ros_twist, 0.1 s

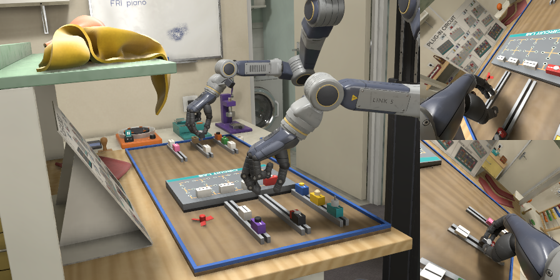R 458 -400 79, 0 0 -100, 100 2 0, 13, tips 15 32 124, 24 60 125, 6 59 125, -10 40 61, -21 40 55. L 501 222 86, 2 0 -100, -89 46 -2, 26, tips 15 -26 124, 24 -67 125, 6 -67 125, -10 -41 65, -21 -40 59. Base. Camera 881 1039 424, -29 -92 -24, -95 32 -6

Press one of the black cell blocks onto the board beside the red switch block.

right_twist: {linear: {x: -0.024, y: 0.149, z: 0.019}, angular: {x: -0.02, y: 0.01, z: 0.99}}
right_gripper: {position: 0.000}
right_thumb: {thumb_x: 0.000, thumb_y: 0.000, thumb_z: 0.000}
right_index: {index_x: 0.000, index_y: 0.000, index_z: 0.000}
right_middle: {middle_x: 0.000, middle_y: 0.000, middle_z: 0.000}
right_ring: {ring_x: 0.000, ring_y: 0.000, ring_z: 0.000}
right_little: {little_x: 0.000, little_y: 0.000, little_z: 0.000}
left_twist: {linear: {x: -0.109, y: 0.149, z: 0.003}, angular: {x: -0.07, y: -0.01, z: 1.29}}
left_gripper: {position: 0.026}
left_thumb: {thumb_x: 0.000, thumb_y: 0.000, thumb_z: 0.000}
left_index: {index_x: 0.000, index_y: 0.000, index_z: 0.000}
left_middle: {middle_x: 0.000, middle_y: 0.000, middle_z: 0.000}
left_ring: {ring_x: 0.000, ring_y: 0.000, ring_z: 0.000}
left_little: {little_x: -0.004, little_y: 0.011, little_z: 0.010}
cmd_vel: {linear: {x: 0.000, y: 0.000}, angular: {z: 0.00}}
